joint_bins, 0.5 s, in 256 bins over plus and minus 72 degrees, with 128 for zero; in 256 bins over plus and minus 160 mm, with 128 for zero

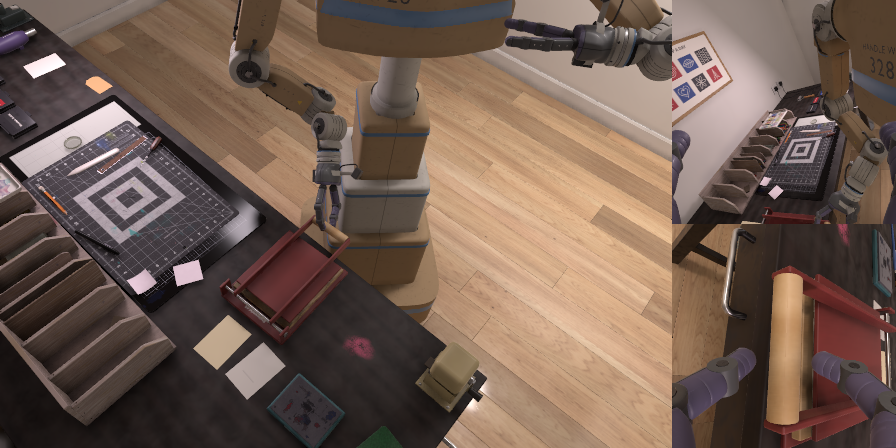R joints 8 22 -91 82 65 -40 68, 323 -186 53, 78 -3 -62, 54 -47 70, 38, tips 0 -28 146, 0 27 146. L joints 60 37 -23 100 -76 48 127, 327 100 597, -32 -94 -7, -87 32 -38, 126, tips 0 75 146, 0 -74 147. Torso joints 654. Camera 1055 -254 1101, -57 7 -82, 5 100 5

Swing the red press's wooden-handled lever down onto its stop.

112 132 140 166 151 131 82 77 128 128 128 128 128 128 128 128 128 128 128 128 128 255 128 128 128 128 128 128 128
